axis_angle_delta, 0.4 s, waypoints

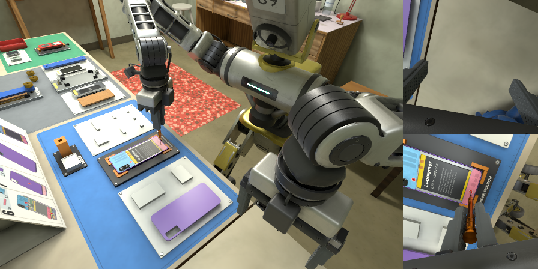R 351 -161 96, 0 0 -100, -91 -40 0, 13. L 450 250 177, 0 0 -100, 0 100 0, 110. Base. Camera 661 275 523, -56 -49 -66, -68 73 4

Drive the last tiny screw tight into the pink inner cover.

right position: 0.0 0.0 0.3; rotation: 0.07 0.05 -1.00 5.0; gripper: 0.0
left position: 0.0 0.0 0.0
base: 0.0 0.0 0.0
